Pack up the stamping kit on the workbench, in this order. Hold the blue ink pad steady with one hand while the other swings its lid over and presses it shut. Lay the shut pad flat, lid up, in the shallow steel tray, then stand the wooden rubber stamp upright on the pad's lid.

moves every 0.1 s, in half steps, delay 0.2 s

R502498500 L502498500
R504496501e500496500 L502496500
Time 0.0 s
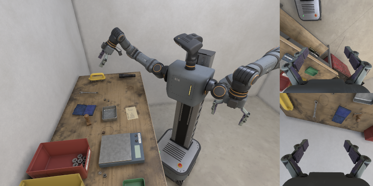C536 R429609488438578493525512404106e483616551 L599631372500600500578500438106e666576419

R504488501e500490500 L502488500e500490500
R504476501e498480500 L504478501e502480498
R502462500e498466500 L503464503e502466498
R502450500e503448503 L503452503e500454500
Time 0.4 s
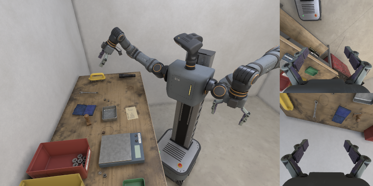C536 R429608488438578493525512404106e484616551 L599630372500600500578500438106e666576419

R502438500e519422508 L502440500e495444505
R502432500e530406513 L502434500e492440508
R503432503e526412510 L502436500e492440507
R504438501e511432505 L504442501e497444503
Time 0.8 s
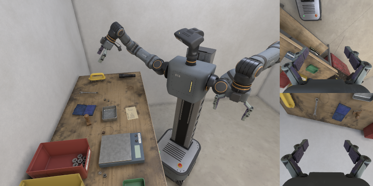C536 R429599488438578493525512404106e485607551 L599621372500600500578500438106e666568419

R504444501e500448500 L502446500e500448500
R502446500e498450500 L502446500e500448500
R502448500e494456499 L502450500e502450498
R502448500e496452499 L504448501e502450498
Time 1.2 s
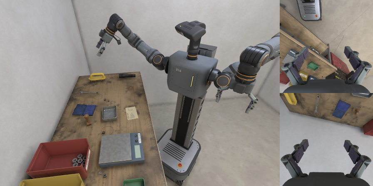C536 R429589488438578493525512404106e488593553 L599611372500600500578500438106e665558420

R504446501e500450500 L504448501e500450500
R504446501e498450500 L504448501e500450500
R504446501e498452500 L502448500e500448500
R502448500e494454499 L502448502e500448498
